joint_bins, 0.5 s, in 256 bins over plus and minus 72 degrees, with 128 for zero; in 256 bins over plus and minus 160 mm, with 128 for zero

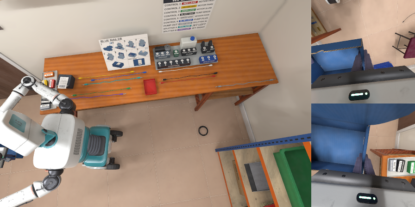R joints 100 32 -87 102 -89 93 70, 478 -112 952, 17 0 -99, 1 -100 0, 9. L joints 114 31 -105 104 -81 80 71, 475 113 949, 18 1 -98, -1 100 0, 9. Torso joints 301. Base. Camera -577 93 2217, 1 -32 -95, -100 -3 0

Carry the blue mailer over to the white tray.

128 128 128 128 128 128 128 0 128 128 128 128 128 128 128 0 128 135 127 101
